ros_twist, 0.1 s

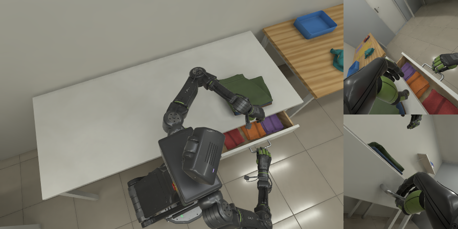R 537 -35 713, 43 70 -56, 31 47 83, 8, tips 15 38 123, 20 59 124, 5 63 125, -12 60 121, -27 60 110. L 479 97 986, 8 -1 -100, -94 34 -8, 34, tips 15 -22 124, 21 -71 125, 4 -71 125, -13 -72 122, -28 -74 110. Base. Camera -107 -155 2066, 16 40 -90, 91 -41 -2

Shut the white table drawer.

right_twist: {linear: {x: 0.006, y: 0.098, z: 0.000}, angular: {x: 0.00, y: 0.00, z: 0.00}}
right_gripper: {position: 0.000}
right_thumb: {thumb_x: 0.000, thumb_y: 0.000, thumb_z: 0.000}
right_index: {index_x: 0.000, index_y: 0.000, index_z: 0.000}
right_middle: {middle_x: 0.000, middle_y: 0.000, middle_z: 0.000}
right_ring: {ring_x: 0.000, ring_y: 0.000, ring_z: 0.000}
right_little: {little_x: 0.000, little_y: 0.000, little_z: 0.000}
left_twist: {linear: {x: 0.000, y: 0.000, z: 0.000}, angular: {x: 0.00, y: 0.00, z: 0.00}}
left_gripper: {position: 0.034}
left_thumb: {thumb_x: 0.000, thumb_y: 0.000, thumb_z: 0.000}
left_index: {index_x: 0.000, index_y: 0.000, index_z: 0.000}
left_middle: {middle_x: 0.000, middle_y: 0.000, middle_z: 0.000}
left_ring: {ring_x: 0.000, ring_y: 0.000, ring_z: 0.000}
left_little: {little_x: 0.000, little_y: 0.000, little_z: 0.000}
cmd_vel: {linear: {x: 0.000, y: 0.000}, angular: {z: 0.00}}
